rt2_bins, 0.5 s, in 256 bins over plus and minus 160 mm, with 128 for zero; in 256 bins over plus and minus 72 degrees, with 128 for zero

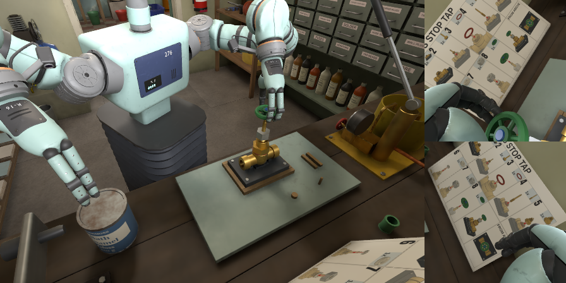R 393 -407 294, 0 0 -100, 100 0 0, 81, tips 13 -10 103, 18 89 104, 3 90 105. L 487 -8 234, 0 1 -100, -77 64 0, 51, tips 13 -7 105, 20 -71 105, 6 -71 105. Base. Camera 679 -439 533, -49 58 -66, 77 63 -2

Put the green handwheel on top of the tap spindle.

0 128 128 128 128 128 128 0 128 128 128 128 128 128 128 128 128 127 128 120 126 129 127 142 128 128 128 128 128 128 128 128 128 128 128 128
